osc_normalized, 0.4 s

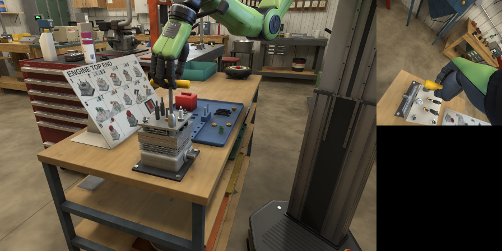R 635 -158 1095, -16 -24 -96, 91 35 -23, 15, tips 12 31 124, 22 58 124, 4 63 125, -12 66 121. Base. Camera 958 321 1240, -55 -72 -42, -79 61 -1

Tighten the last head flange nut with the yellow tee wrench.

[0.005, 0.002, 0.001, 0.047, -0.021, -0.131, 1.00, 0.019, 0.011, -0.003, -0.002, 0.006, 0.000, 0.000, 0.000, 0.000, 0.000, 0.000, 0.000, 0.000, 0.000, 0.000]
